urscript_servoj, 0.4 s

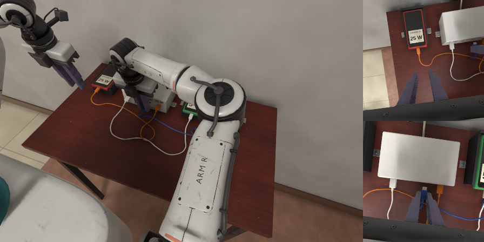R joints 102 2 -102 74 -85 79 -109, 523 40 55, 17 0 -99, 0 -100 0, 16. L joints 116 54 -100 109 -80 90 -125, 463 252 149, 17 0 -98, 2 -100 0, 30. Torso joints 240. Base. Camera 111 -233 605, 58 17 -80, 34 -94 4
servoj([1.7794, 0.0346, -1.7808, 1.2834, -1.4760, 1.3803, -1.9035]) # right
rq_move(223) # right
servoj([2.0242, 0.9505, -1.7434, 1.9024, -1.4022, 1.5731, -2.1859]) # left
rq_move(196) # left
set_torso([0.240])
set_base([0.000, 0.000, 0.0000])

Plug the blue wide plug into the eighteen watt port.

servoj([1.7732, 0.0315, -1.7850, 1.2747, -1.4842, 1.3712, -1.9228]) # right
rq_move(255) # right
servoj([2.0246, 0.9571, -1.7431, 1.9027, -1.4032, 1.5778, -2.1919]) # left
set_base([0.000, 0.000, 0.0002])
